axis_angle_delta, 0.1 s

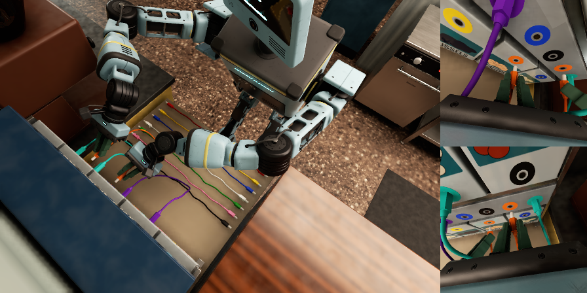R 680 -229 190, 71 -1 -71, -1 -100 0, 14. L 682 -146 122, 72 -41 -56, -2 -82 57, 14. Base. Camera 734 234 899, -39 -23 -89, -61 79 7

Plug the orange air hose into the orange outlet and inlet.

right position: 0.0 0.0 0.0; gripper: 0.0
left position: 0.0 0.0 0.0; gripper: 0.0
base: 0.0 0.0 0.0
